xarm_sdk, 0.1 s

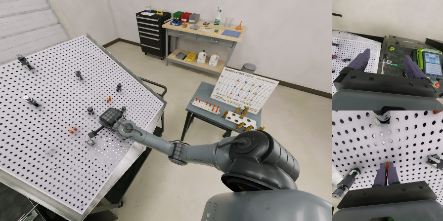R 638 -168 1046, 52 2 -85, 85 3 52, 10. L 384 261 1338, 0 0 -100, 0 100 0, 94. Base. Head -60 52. Camera 198 -65 1611, 31 -53 -79, -86 -51 0
right.set_servo_cartesian([637.6, -168.2, 1045.7, 148.7, -0.2, 91.9])
right.set_gripper_position(94)
left.set_servo_cartesian([383.7, 261.0, 1338.2, 180.0, 0.0, -180.0])
left.set_gripper_position(850)
base.move(0.0, 0.0, 0.0)
head.move(-59.6, 52.3)

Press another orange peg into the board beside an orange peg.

right.set_servo_cartesian([637.6, -168.3, 1045.7, 148.8, -0.2, 91.8])
right.set_gripper_position(221)
left.set_servo_cartesian([383.7, 261.0, 1338.1, 180.0, 0.0, -180.0])
head.move(-59.5, 52.3)
